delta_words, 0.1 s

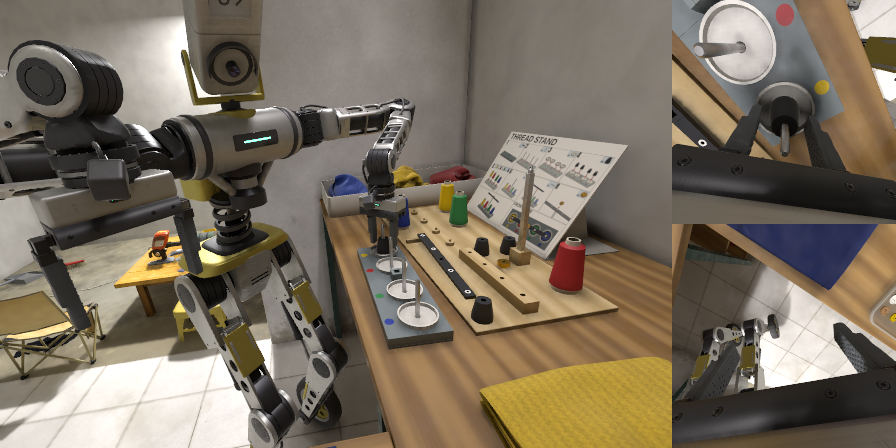R -233 170 304, 0 100 0, -61 0 -79, 110. L 94 347 763, 0 100 0, -76 0 65, 50. Base. Camera 1208, -3 35 93, 100 9 0

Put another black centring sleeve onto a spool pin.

R right 0 L right 3 up 41 tipaway 0 B500500500
